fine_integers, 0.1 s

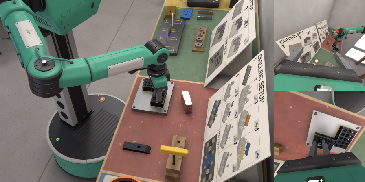R 602 -100 54, 1 0 -100, -76 65 -1, 19. L 468 434 332, 66 -68 -33, -71 -70 2, 110. Base. Camera 1074 -786 886, -46 55 -69, 80 59 -7
60187,-9986,5363,-13083,28430,-119,1865,46751,43421,33159,20748,-8490,14530,11000,0,0,0

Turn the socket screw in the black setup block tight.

60164,-9954,5379,-13089,28442,-127,0,46749,43432,33154,20749,-8502,14540,11000,3,-6,-1
